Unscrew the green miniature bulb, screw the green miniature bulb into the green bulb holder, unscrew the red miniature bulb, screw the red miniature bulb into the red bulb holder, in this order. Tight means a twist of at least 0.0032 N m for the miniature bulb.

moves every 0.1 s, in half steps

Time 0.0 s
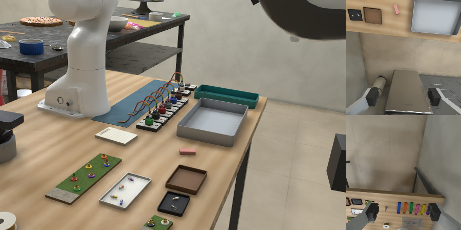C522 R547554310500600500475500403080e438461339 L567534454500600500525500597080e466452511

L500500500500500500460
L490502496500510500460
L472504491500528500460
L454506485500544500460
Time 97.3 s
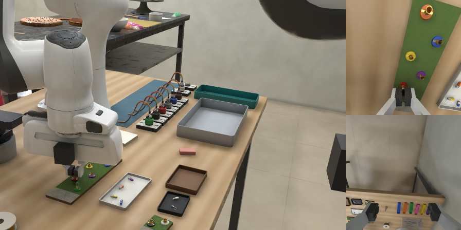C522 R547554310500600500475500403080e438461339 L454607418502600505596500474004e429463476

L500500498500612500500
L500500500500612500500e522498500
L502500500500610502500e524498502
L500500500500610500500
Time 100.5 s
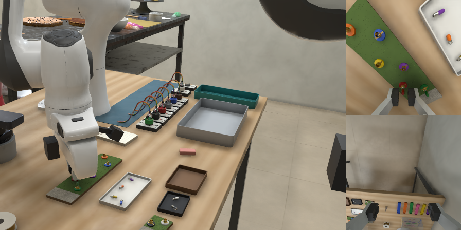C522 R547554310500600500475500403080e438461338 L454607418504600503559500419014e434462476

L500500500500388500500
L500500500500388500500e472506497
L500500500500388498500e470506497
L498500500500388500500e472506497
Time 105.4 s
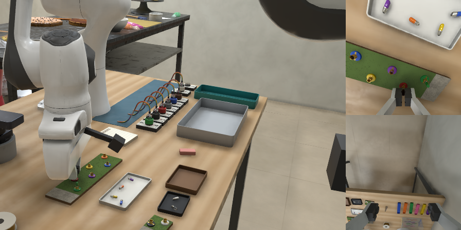C522 R547554310500600500475500403080e438461339 L454607418505600499487500401004e439462476

L500500500500612502500
L500500500500612500500
L500500500500612500500
L500500500500612502500
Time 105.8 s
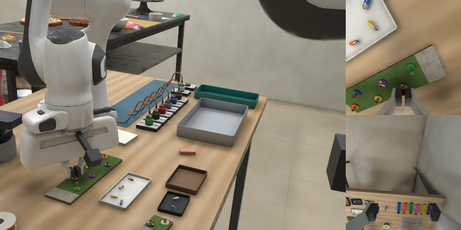C522 R547554310500600500475500403080e438461339 L454607418504600496421500438004e448462477

L502500500502612502500e546504507
L502500500500584502500
L500500500500538502500
hold
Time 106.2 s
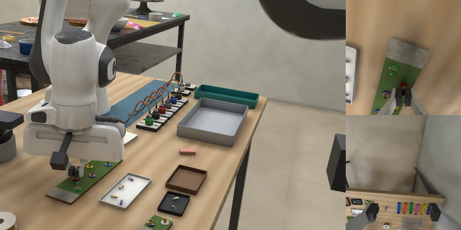C522 R547554310500600500475500403080e438461339 L454607418499600495400500505004e455462479

hold
hold
L502500500500500498510
hold
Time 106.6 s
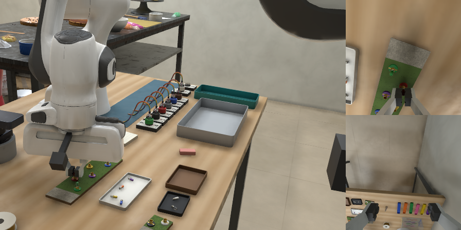C522 R547554310500600500475500403080e438461339 L454607418500600495400500506004e455462478

L500500500500500500500
hold
L498500500500474500500
L498500500500430500500
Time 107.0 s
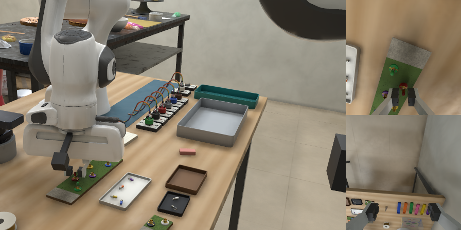C522 R547554310500600500475500403080e438461339 L454607418500600495400500498014e454462478

L500500500500400500500
L500500500500392500500
L500500500500394500500e454498493
L500498500500394500500
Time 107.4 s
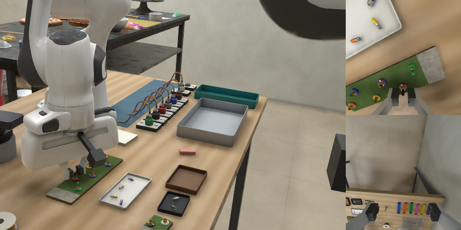C522 R547554310500600500475500403080e438461338 L454608418503600497432499427014e446462477

L498498500500394498500
L498500500500392498500
L500500500500394498500
L502500500500394500500
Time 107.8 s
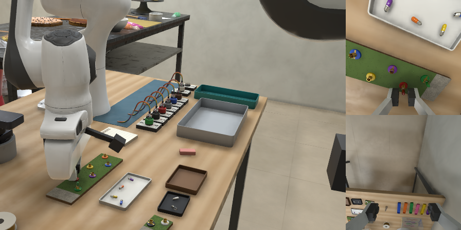C522 R547554310500600500475500403080e438461338 L454607418504600500499500400014e438462476

L500500498500394500500e466504497
L498500500502394500500
L498500500502394498500
L500500500500394498500
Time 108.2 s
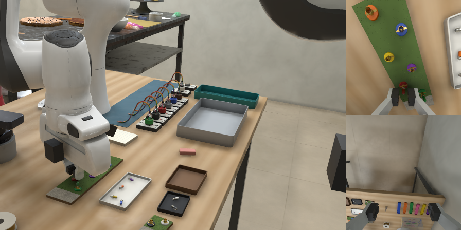C522 R547554310500600500475500403080e438461338 L454607418503600503574500433014e432463475

L500500500500394500500
L500500500500394500500e472506497
L500500500502394500500e470508497
L500500500500394500500e474506497
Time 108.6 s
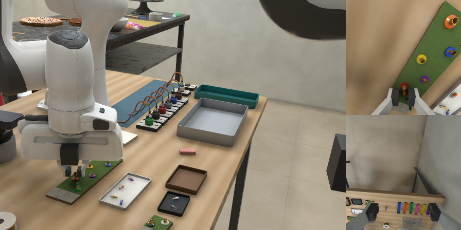C522 R547554310500600500475500403080e438461338 L454607418499600505598500520014e426464475

L502500500500394500500
L498502500502394500500
L498500500502394500500
L500500500500394500500
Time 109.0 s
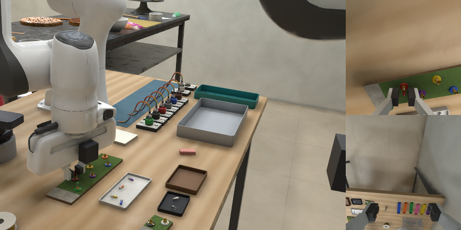C522 R547554310500600500475500403080e438461338 L454607418496600503550500586014e422465475

L502500500500394500500e474508501
L500500500500394500500
L498500500500420500500
L500500500500464500500
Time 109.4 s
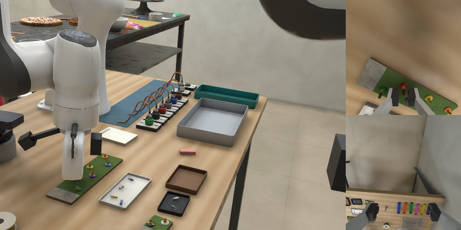C522 R547554310500600500475500403080e438461338 L454607418495600499482500598014e417466475

L500500500
hold
hold
L500500500500500500495
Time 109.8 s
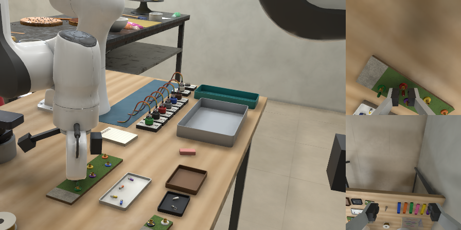C522 R547554310500600500475500403080e438461339 L454607418495600499474500597014e417466475

hold
L500500500500500500495
hold
L500500500500500500497
hold
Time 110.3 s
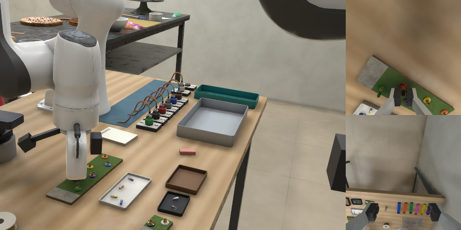C522 R547554310500600500475500403080e438461339 L454607418495600499474500596008e417466475

hold
hold
hold
L500500500500500500497
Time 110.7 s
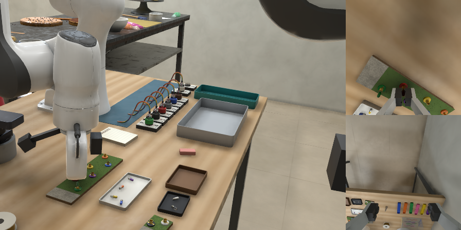C522 R547554310500600500475500403080e438461339 L454607418495600499474500596004e417466475

L500500500500526500500
L500500500500570500500
L500500502500598498504e514496498
L500500502500606498500e514496500
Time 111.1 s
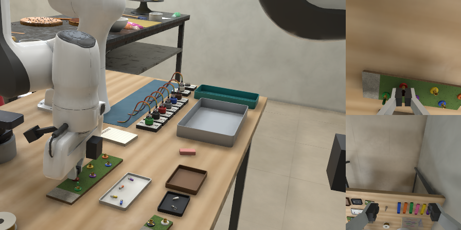C522 R547554310500600500475500403080e438461339 L454607418496600501530500595004e420466475

L500500500500606500500e518496500
L500500500500604500500
L500500500500604500500
L502500502500606500500
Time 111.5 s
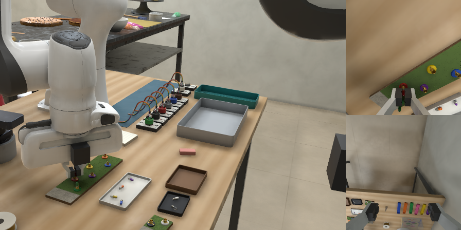C522 R547554310500600500475500403080e438461339 L454607418498600504591500542004e424464475

L502500502500606500500
L502500500500606500500e516496500
L500500500500604500500
L500500500500604500500
